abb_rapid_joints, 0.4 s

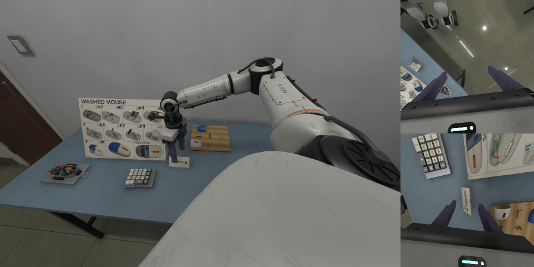R joints 104 60 -118 101 -86 72 19, 456 -335 77, 0 0 -100, 33 -94 0, 69. L joints 135 33 -120 57 -58 108 -161, 519 319 420, 0 0 -100, 0 100 0, 128. Torso joints 368. Base. Head -52 40. Camera 122 -67 547, 47 -61 -64, -79 -61 0
T_ROB_R: MoveAbsJ [103.8,59.7,-118.4,100.8,-86.0,72.5,19.4], vmax, fine, tool0;
T_ROB_R: g_MoveTo 69.0;
T_ROB_L: MoveAbsJ [135.0,33.1,-119.5,57.1,-58.0,108.1,-160.6], vmax, fine, tool0;
T_ROB_L: g_MoveTo 128.0;
Set_torso [367.9];
Set_base [0.0,0.0,0.0];
Set_head [-52.4,39.9];

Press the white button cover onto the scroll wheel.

T_ROB_R: MoveAbsJ [104.2,65.9,-120.1,88.3,-83.5,72.9,-10.1], vmax, fine, tool0;
Set_base [0.2,0.1,0.0];
